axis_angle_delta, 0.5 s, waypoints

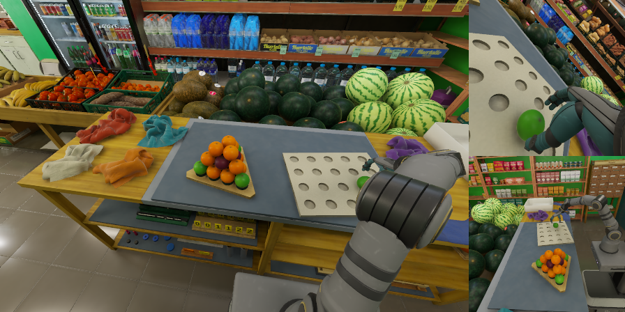R 500 -250 83, 5 1 -100, 99 12 5, 64, tips 13 1 105, 18 78 105, 3 78 105. Base. Camera 21 170 578, 72 10 -69, 14 -99 0

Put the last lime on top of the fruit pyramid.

position: 0.1 0.0 -3.3; rotation: -0.27 0.42 -0.87 0.1; gripper: 4.7; thumb: 0.0 0.9 0.0; index: 0.0 -1.0 0.0; middle: 0.0 -0.9 0.0
base: 0.0 0.0 0.0
